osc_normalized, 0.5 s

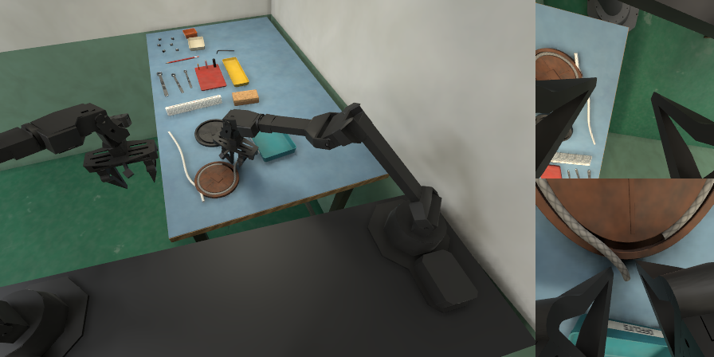R 449 -52 16, 6 2 -100, 66 75 6, 28. L 313 208 176, -2 -1 -100, -4 100 -1, 66. Camera -135 -18 698, 58 -14 -80, -24 -97 0

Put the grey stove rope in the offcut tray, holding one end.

[0.017, 0.015, -0.015, 0.012, -0.012, 0.001, 0.98, 0.000, 0.000, 0.000, 0.000, 0.000, 0.000, -1.00]
